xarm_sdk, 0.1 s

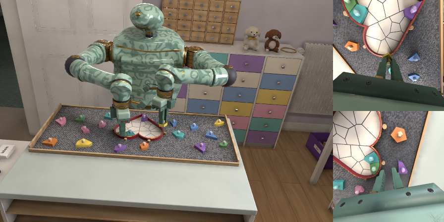R 586 -61 67, 0 0 -100, 96 29 0, 20. L 502 103 82, 0 0 -100, -82 57 0, 13. Base. Camera 1533 108 734, -86 1 -51, -3 100 6
right.set_servo_cartesian([586.1, -60.9, 67.1, -179.8, 0.0, 107.0])
right.set_gripper_position(152)
left.set_servo_cartesian([502.0, 102.7, 81.9, 180.0, 0.2, -124.5])
left.set_gripper_position(98)
base.move(0.0, 0.0, 0.0)

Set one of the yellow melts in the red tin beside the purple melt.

right.set_servo_cartesian([602.2, -59.2, 65.8, -180.0, -0.1, 121.2])
left.set_servo_cartesian([469.8, 72.1, 79.3, 180.1, 0.2, -147.9])
left.set_gripper_position(67)
